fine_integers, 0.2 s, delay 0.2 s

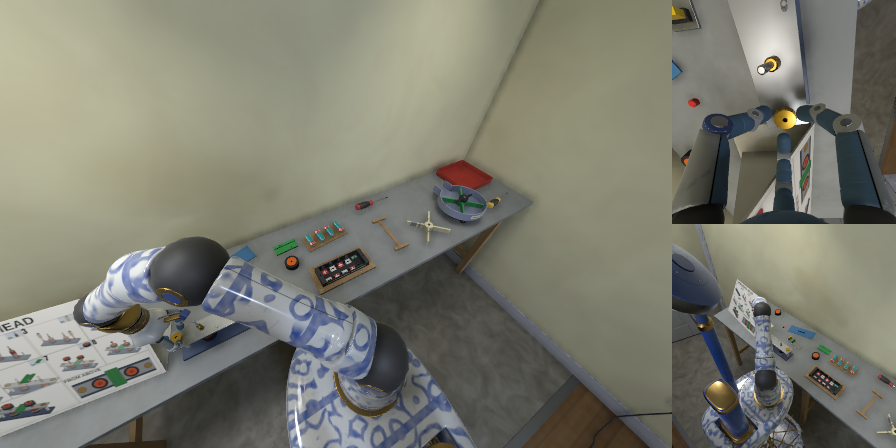R 411 432 102, 5 -5 -100, -74 67 -7, 34, tips 0 -25 147, 22 12 146, -22 12 146. Base. Camera 10 113 803, 59 -32 -74, -48 -88 0
41125,43155,10169,-12640,28469,-1075,3367,0,-2468,14665,2157,1224,14627,-2180,1230,14631,0,0,0

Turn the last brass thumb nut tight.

41143,43069,9210,-23124,21291,-1032,2576,0,-1968,14665,1757,1025,14627,-1780,1030,14631,-2,-2,0
